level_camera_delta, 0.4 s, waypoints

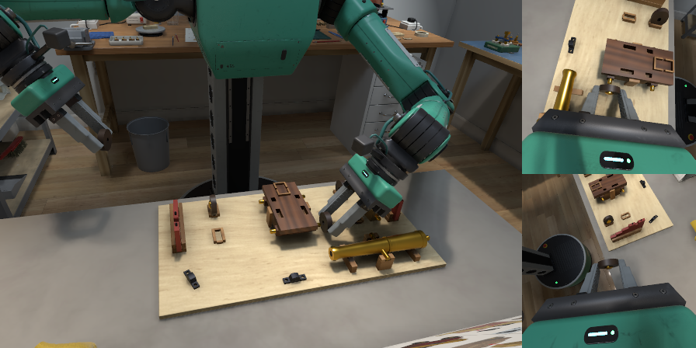R -265 300 528, 60 80 1, 2 0 -100, 37. L 148 426 478, -59 79 -14, -24 0 97, 37. Base. Camera 462, 3 57 82, 100 -5 0

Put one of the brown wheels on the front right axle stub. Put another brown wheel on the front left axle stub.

R509511486500501500490 L500500500500500500490 B500500500
